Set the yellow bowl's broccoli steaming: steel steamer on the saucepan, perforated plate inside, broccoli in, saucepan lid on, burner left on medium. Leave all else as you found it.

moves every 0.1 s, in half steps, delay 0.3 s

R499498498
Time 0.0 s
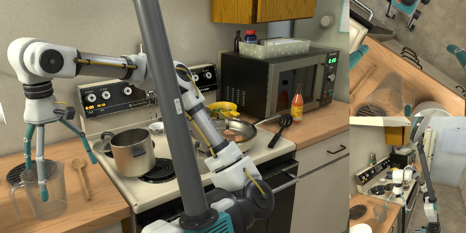C522 R424595408500600500419500442175t500404700i583548700m417548700e499551452

R499500498
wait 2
Re501496502
Re501492504
Re503488503
Re503486503
R499502498e503486505
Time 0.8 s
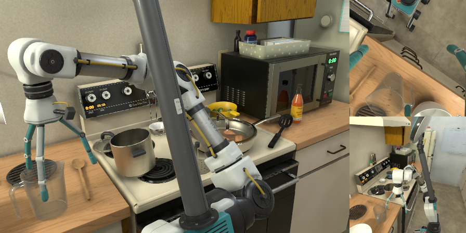C522 R424595408500600500419500442175t500404700i583548700m417548700e499551452

Re503484505
Re503482503
Re505478503
Re505476503
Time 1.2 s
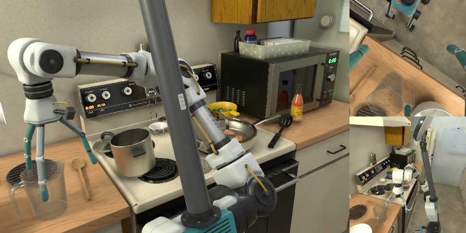C522 R424595408500600500419500442175t500404700i583548700m417548700e500549452

Re507474502
R499500496e507472502
Re507470502
Re507468502
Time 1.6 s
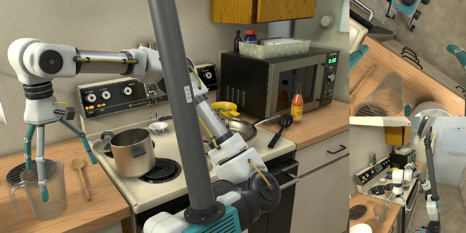C522 R424595408500600500419500442175t500404700i583548700m417548700e501545452

Re507466502
Re506464500
Re506464500
Re506464500
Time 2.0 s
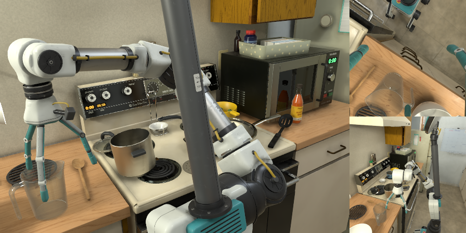C522 R424595408500600500419500442175t500404700i583548700m417548700e502540452

Re504464501
Re504462501
Re504460499
Re504460499
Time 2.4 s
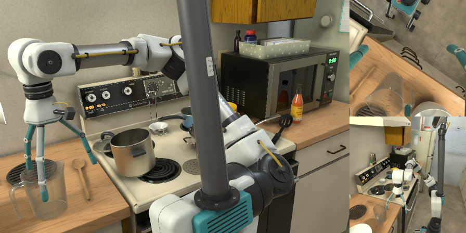C522 R424595408500600500419500442175t500404700i583548700m417548700e504534451

Re502462499
Re502464501
Re501464502
Re500462500
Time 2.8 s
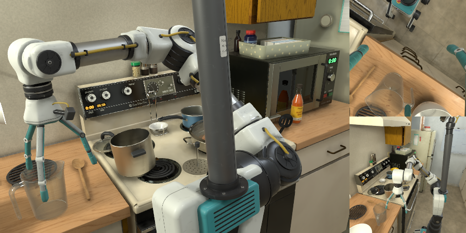C522 R424595408500600500419500442175t500404700i583548700m417548700e504527451

Re500462500
Re498464501
Re498464501
Re496464501
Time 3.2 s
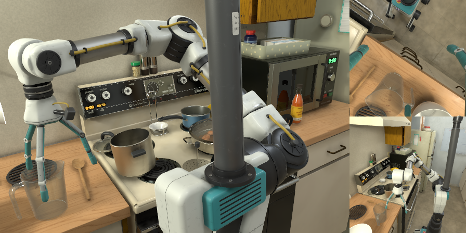C522 R424595408500600500419500442175t500404700i583548700m417548700e505521451

R501498496e496462501
Re494462502
Re494462502
Re492464502
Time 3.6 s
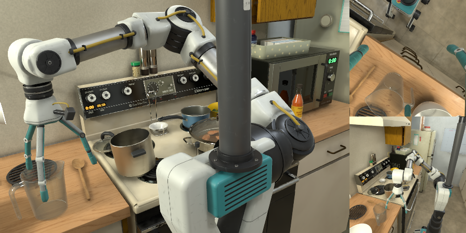C522 R424595408500600500419500442175t500404700i583548700m417548700e505515451

Re492464502
Re492464502
Re492464502
Re490464503
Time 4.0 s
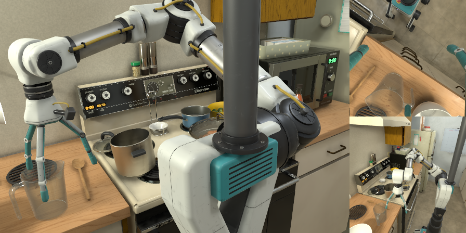C522 R424595408500600500419500442175t500404700i583548700m417548700e504508451

Re490464503
R499496496e490464503
Re488466503
Re488468503
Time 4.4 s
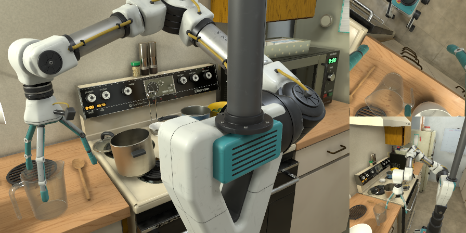C522 R424595408500600500419500442175t500404700i583548700m417548700e502502451

Re490472503
Re490476503
Re492478502
Re492480502
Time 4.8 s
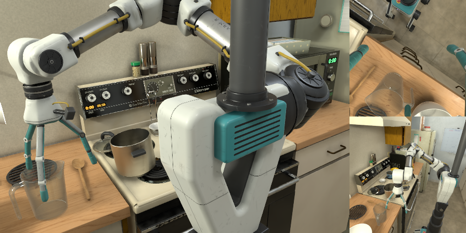C522 R424595408500600500419500442175t500404700i583548700m417548700e501496451

Re492482502
hold
Re494488502
hold
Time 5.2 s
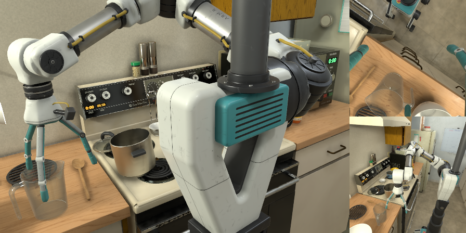C522 R424595408500600500419500442175t500404700i583548700m417548700e499492451

Re496488501
R501496498
hold
hold
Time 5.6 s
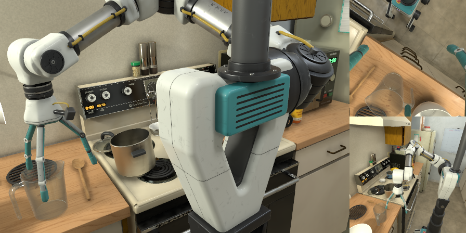C522 R424595408500600500419500442175t500404700i583548700m417548700e498490451

hold
hold
R499498496 B499498503
B496493512
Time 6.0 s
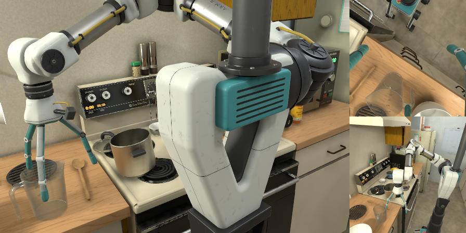C522 R424595408500600500419500442175t500404700i583548700m417548700e498489451

B492486524
B488479536
B485473547
B482467557
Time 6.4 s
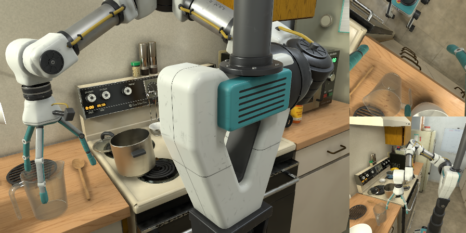C522 R424595405500600500420500440175t500404700i583548700m417548700e498489451

B480462565
B478459571
B477457576
B476455578
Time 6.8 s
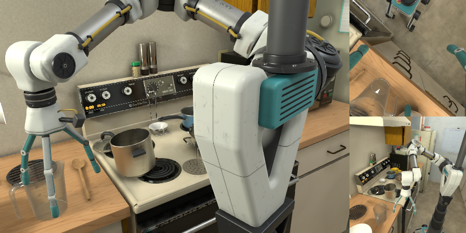C522 R433595392500600500430500429175t500404700i583548700m417548700e499489449

B476455578
B477456577
B478458573
B479461567
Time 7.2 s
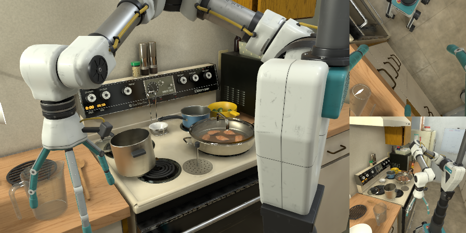C522 R449595374500600500448500415175t500404700i583548700m417548700e501489444

B481465560
B484471551
B488477540
B491484528
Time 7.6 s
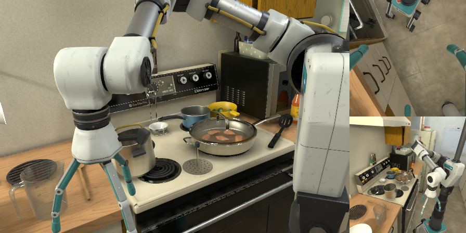C522 R468595362500600500467500406175t500404700i583548700m417548700e503489440

B494491517
hold
hold
hold
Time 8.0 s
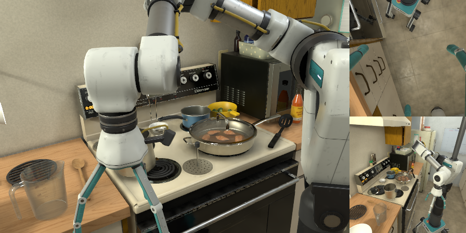C522 R478595358500600500478500403175t500404700i583548700m417548700e505489438

hold
hold
R499498529500508500500t500501500i499499500m501499500
R493500558499516498500t500505500i496498500m504498500
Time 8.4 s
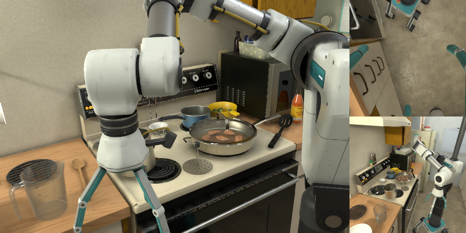C522 R478595356500600500478500402175t500404700i583548700m417548700e505489438

R485502593501526496500i496498500m504498500e509490574
R481502617501530496500t500503501i496498501m504498501e516490591
R481502633501532496500t500514503i482489504m518489504e521490602
R481504641503530495500t500505501i494497502m506497502e526494607
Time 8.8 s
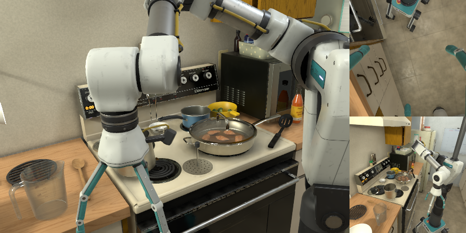C522 R478595362501600500473500404172t500408700i580546700m420546700e505489441

R480504644503530495500t500512502i486492503m514492503e528498606
R480506644503528495500t500492498i510506497m489506497e531502603
R478508644503526497500e535504600
R478508642503524497500e538506596
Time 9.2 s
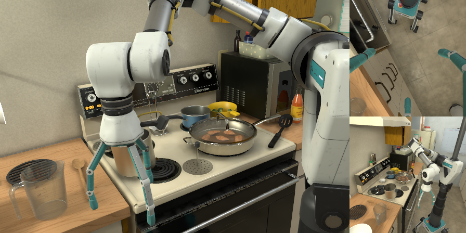C522 R474596383503600500458501409149t500417702i569540703m431540703e508487457

R478508642503524497500e539510593
R480508642503524497500e540514589
R480508644503524497500e543514586
R480506642503524497500e544516579
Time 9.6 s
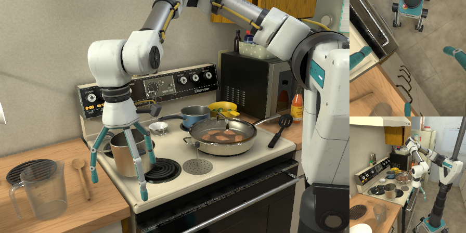C522 R470597406505600500445503417166t500410700i577545700m422545700e514487474

R478506642503524497500e542518574
R478506642503524497500e541520568
R478508644505526497500e540526566
R480508642505526497500e538548573
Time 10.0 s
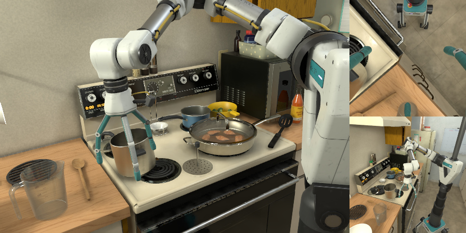C522 R467599430507600500434505425167t500410700i577545700m422545700e520489488

R480508644505526497500e537550569
R478508644503526497500e535548561
R478508644505526497500e531554556
R480506642505526497500e527552549
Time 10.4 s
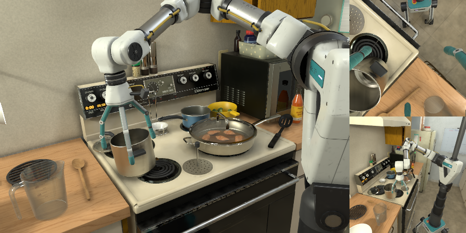C522 R463600453509600500425507435167t500410700i577545700m422545700e527493499

R481506633505524497500e522544538
R483504622505522497500e515532525
R485504601504518499500e508524516
R490502579504516499500e504516509
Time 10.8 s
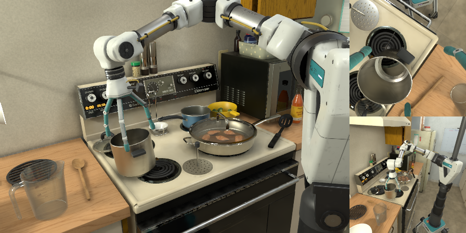C522 R459602476511599501416510446167t500410700i577545700m422545700e532501508

R494502549
hold
R500498506
hold
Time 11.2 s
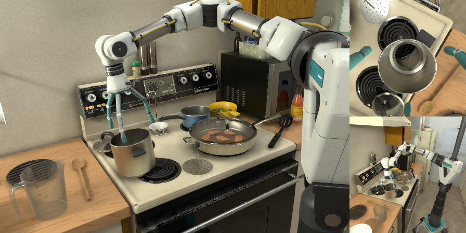C522 R456603493512599501411512455167t500410700i577545700m422545700e534505512

R501496498
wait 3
R503496495
R502494493
hold
hold
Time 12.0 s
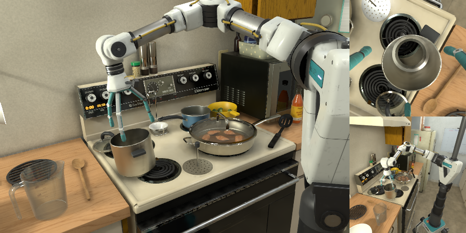C522 R456603495512599501411512457167t500410700i577545700m422545700e534506512

hold
hold
R500514492502504501500
R499532488503506503500e495524505
R501548487505506503500e494540510
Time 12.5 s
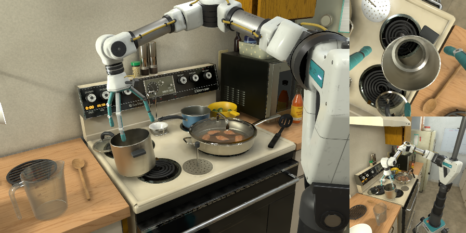C522 R456602494512599501411512457167t500410700i577545700m422545700e534505512

R504552491503504503500e497544513
R507550496
R508542498
R506534498
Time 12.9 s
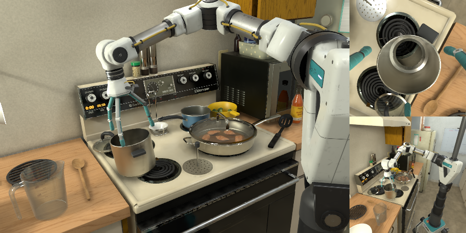C522 R456608493511599503409512459167t500410700i577545700m422545700e534508512

R506526498t500501500i499499500m502499500
R503516497t500507500i494496500m506497500
Rt500511500i491495500m509495500
Rt500510499i491495499m509495499
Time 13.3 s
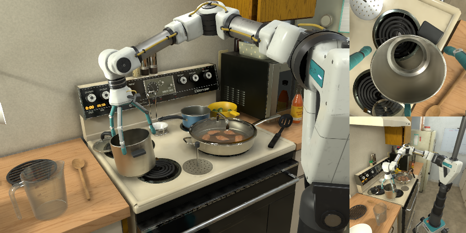C522 R456615493511599503409511460167t500410700i577545700m422545700e533513514

Rt500510499i491495499m509495499
R501498498t500502500i495497501m504498501
Rt500512503i482490504m518490504
Rt500523503i468482503m531482503
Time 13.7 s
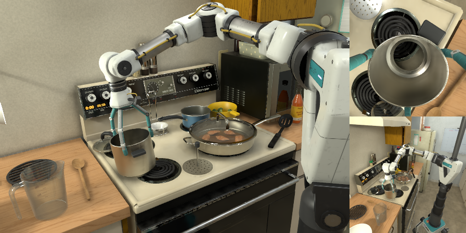C522 R457617493511599503409511460145t500421699i569540699m431540699e533514514

Rt500526502i465480502m535480502
hold
hold
R504478499500498500500
R508460506500494500500
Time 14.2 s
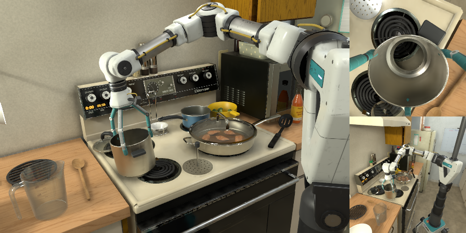C522 R457617493510599503409511460142t500424700i567539700m433539700e533514514

R521440524498488501500
R539430546499482502500
R558426572497478503500e580480545
R571428589497474503500
R580434599496474501500
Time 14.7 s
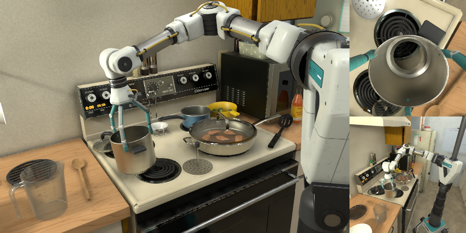C522 R457612495510599503410511457142t500424700i567539700m433540700e535512515

R583440604496474501500
R584444606499474502500
R584446608499476502500e605516538
R587450609499476502500e599516532
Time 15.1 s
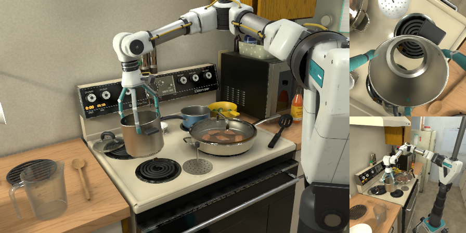C522 R467602508508600502416508446142t500424700i567539700m433539700e550510523

R585456610498476501500
R583462612498476501500
R582466615499478502500
R583470617499478502500
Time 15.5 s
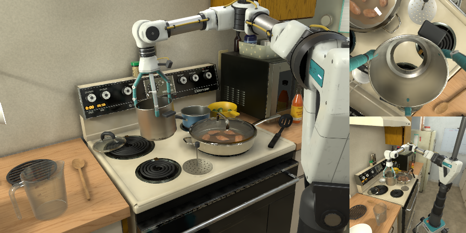C522 R480594526506600501425505435142t500424700i567539700m433539700e567512530

R583474619499478502500
R581480619501478502500
R577484620501480502500e545522505
R576490623501480502500
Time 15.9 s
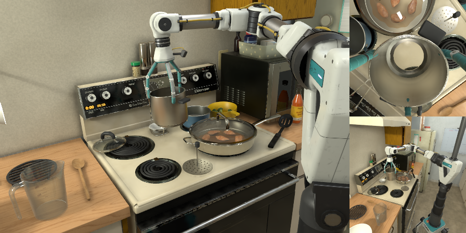C522 R492589544504600501434503425142t500424700i567539700m433539700e581517533

R576494623501480502500
R574498623501480502500
R573502621501480502500
R566506611501480502500
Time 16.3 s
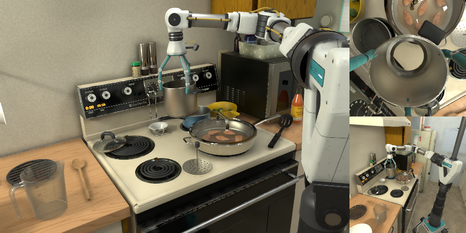C522 R504586564503600500443502418142t500424700i567539700m433539700e590522535

R560510596501480502500
R546516573501482502500
R536520550502484501500
R522514527502490501500
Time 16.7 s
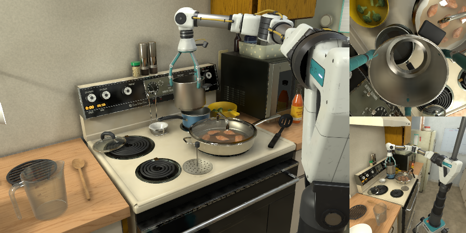C522 R515587585501600499453500412142t500424700i567539700m433539700e593524535

R513506511
hold
hold
hold
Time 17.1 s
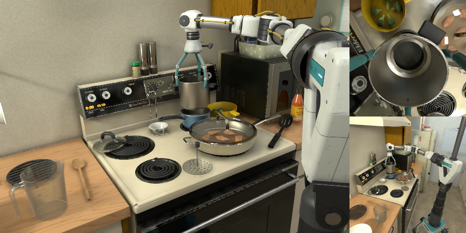C522 R521591595500600499461499408142t500424700i567539700m433539700e592525535

hold
hold
hold
R502494493
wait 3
R507508494501500502500
R511522495501500504500
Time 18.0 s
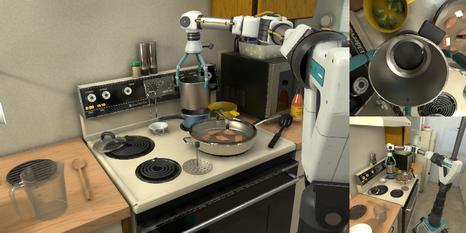C522 R522591596500600500461500408142t500424700i567539700m433539700e593525535

R513532494
R509530496
R505526495
R502522493
R502518493
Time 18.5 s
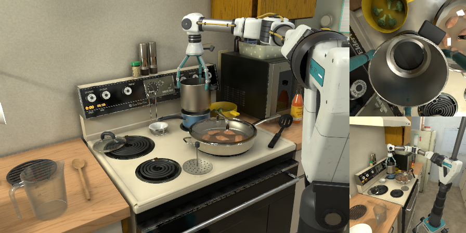C522 R523594596499600500461500408142t500424700i567539700m433539700e595527535

R503514495i465480501
hold
hold
hold
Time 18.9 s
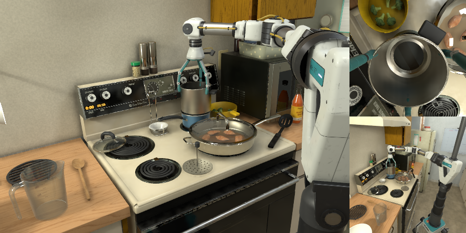C522 R523599596499600500461500408142t500424700i567539700m433539700e596528535

R505498497t500518502i473485502m526485502
R507496496t500506501i491495502m509495502
Rt500499500i501500500m499500500
R507490496500498500500t500499500i501500500m499500500
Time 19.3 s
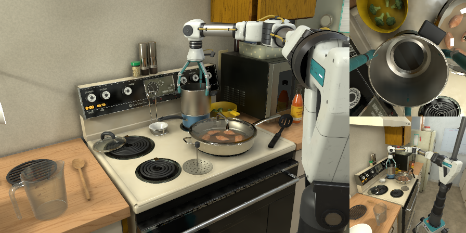C522 R523600596498600500461500408142t500424700i567539700m433539700e596529535

R505468495t500498500i501500500m499500500
R504446493500500500500t500498500i501501500m498501500
R505436478500502500500t500493500i505503500m496503500
R503440456500506500500t500502500i499499500m501499500
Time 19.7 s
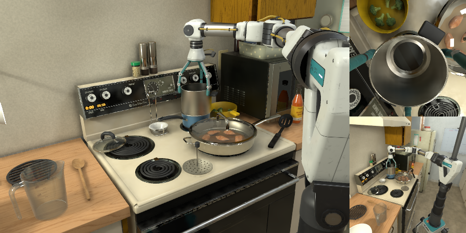C522 R524600596498600500462500408146t500422700i569541700m430541700e597529535

R499456419500510500500t500510500i492495500m508495500
R497470385499512498500i491494500m509494500
R492486361498514499500t500511500i491494500m509494500
R492496351498516499500t500511500i491494500m509494500
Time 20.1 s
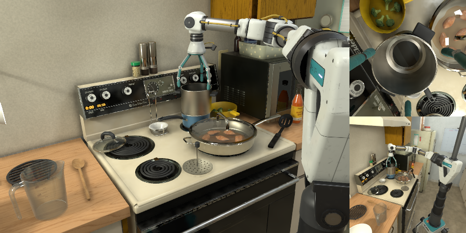C522 R524591592498600501460500408149t500421700i570541700m429541700e598529535

R491506347498516499500t500511500i490494500m510495500
R493512347498516499500t500511500i490495500m510495500e533528491
R493518347498516501500t500511500i490495500m510495500e525528491
R493522347498518501500t500511500i490494500m510494500
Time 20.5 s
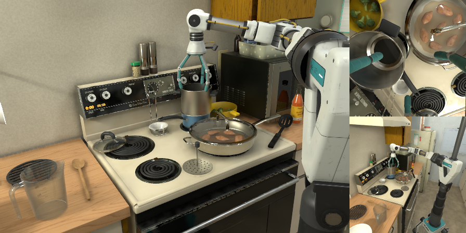C522 R522589572498600501453500412118t500437700i557533700m442533700e606533534

R491526349498518501500t500512500i490494500m510494500
R491532349498518499500t500512500i490494500m510494500
R492538351498518499500t500512500i490494500m510494500
R492542353496518499500t500510500i489494500m510494500
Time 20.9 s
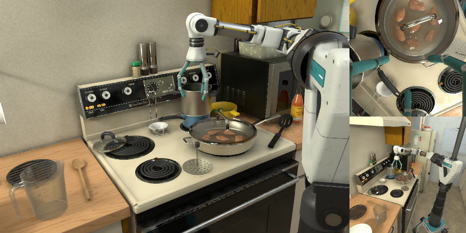C522 R521592548499600501445500416088t500452700i544526700m455526700e611537533

R493544355496518501500i491495500m509494500
R493546357498518501500i495497500m505497500
R495546363498516499500t500503499i497498499m503498499
R496544375498516499500t500501500i499499500m502499500
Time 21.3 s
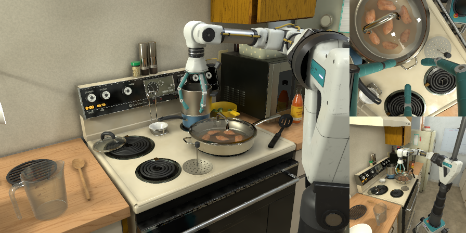C522 R520599525499600501437500422058t500467700i531518700m468519700e611537533

R496538398498514501500
R498532420498510501500t500499500
R501522448498506501500
hold
